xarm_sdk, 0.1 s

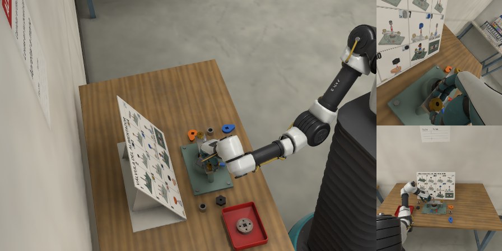R 531 -293 110, -1 0 -100, 1 -100 0, 26, tips 14 26 124, 24 67 125, 6 67 124, -10 43 56, -22 42 51. Base. Camera 1062 681 1562, -28 -61 -74, -88 48 -5
arm.set_servo_cartesian([531.3, -292.8, 110.3, -179.9, 0.4, 0.8])
arm.set_gripper_position(234)
arm.move_thumb(14.2, 25.8, 124.0)
arm.move_index(24.3, 67.1, 125.2)
arm.move_middle(6.0, 67.3, 124.2)
arm.move_ring(-10.0, 43.2, 55.5)
arm.move_little(-22.0, 41.9, 50.6)
base.move(0.0, 0.0, 0.0)

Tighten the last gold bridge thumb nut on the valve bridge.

arm.set_servo_cartesian([531.1, -292.8, 110.1, -180.0, 0.2, 21.6])
arm.set_gripper_position(306)
arm.move_thumb(14.8, 25.0, 124.0)
arm.move_index(23.8, 68.3, 125.2)
arm.move_middle(6.0, 68.0, 125.3)
arm.move_ring(-10.0, 40.5, 62.8)
arm.move_little(-21.5, 40.2, 56.4)
base.move(0.0, 0.2, 0.0)
